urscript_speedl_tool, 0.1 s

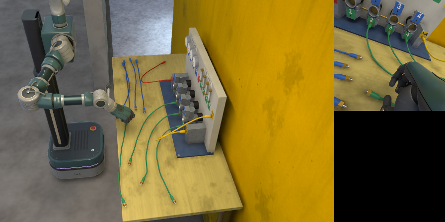R -167 1234 1253, 2 97 24, 100 0 -7, 10, tips 18 29 107, 18 65 108, 6 43 74, -10 40 66, -21 39 59. Base. Camera 1295, 3 68 73, 100 -5 0

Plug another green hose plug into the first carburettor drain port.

speedl(in_tool([0.023, 0.003, 0.130, 0.03, 0.00, -0.11]), a=5)
rq_move(228)
set_thumb([0.000, 0.000, 0.000])
set_index([0.000, 0.000, 0.000])
set_middle([0.000, 0.000, 0.000])
set_ring([0.000, 0.000, 0.000])
set_little([0.000, 0.000, 0.000])
set_base([0.000, 0.000, 0.00])
